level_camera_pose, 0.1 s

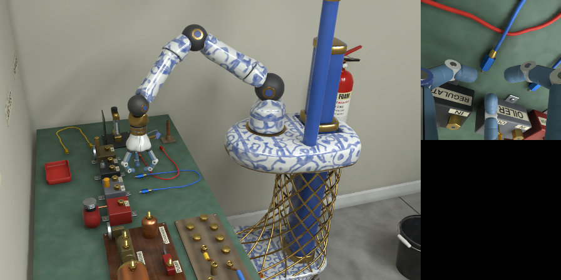R -242 891 1375, -3 99 -10, 30 -9 -95, 38, tips 0 -27 132, 23 13 133, -23 14 132. Base. Camera 1750, 1 48 88, 100 -2 0
R439723594497599490530491405038t500500500i500500500m500500500 B500500500

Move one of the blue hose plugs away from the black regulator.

R440726594498600495532496405039
